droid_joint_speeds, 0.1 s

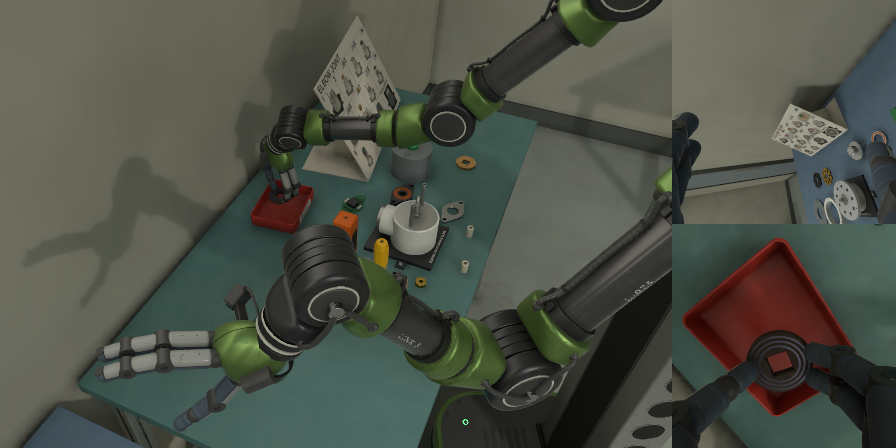R joints 15 31 49 -27 -49 -135, 669 -412 897, -1 2 -100, -67 74 2, 37, tips 0 -29 145, 12 24 146, -12 24 147. L joints 15 30 111 0 -109 0, 717 391 1312, 92 25 -32, -31 -8 -95, 126, tips 0 75 145, 12 -74 147, -12 -74 147. Torso joints 777. Base. Camera 519 720 1888, 1 -72 -70, -100 -1 0

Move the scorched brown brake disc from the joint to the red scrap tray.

[0.00, 0.01, -0.01, 0.00, 0.00, 0.00, 0.83, 0.000, 0.000, 0.000, 0.000, 0.000, 0.000, 0.000, 0.000, 0.000, 0.00, 0.00, -0.01, 0.00, 0.00, 0.00, 0.00, 0.000, 0.000, 0.000, 0.000, 0.000, 0.000, 0.000, 0.000, 0.000, 0.000, 0.000, 0.000, 0.00]
